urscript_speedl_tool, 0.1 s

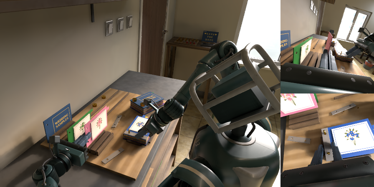R 20 566 703, -58 78 23, 36 0 93, 26. L -181 513 616, 37 -3 93, 93 -1 -37, 1. Base. Camera 625, 2 47 88, 100 -4 0

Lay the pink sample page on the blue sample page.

speedl(in_tool([0.000, 0.002, -0.005, 0.00, 0.00, 0.00]), a=5) # right
rq_move(172) # right
speedl(in_tool([0.036, 0.076, 0.064, 0.07, -0.06, -0.64]), a=5) # left
rq_move(254) # left
set_base([0.000, 0.000, 0.00])
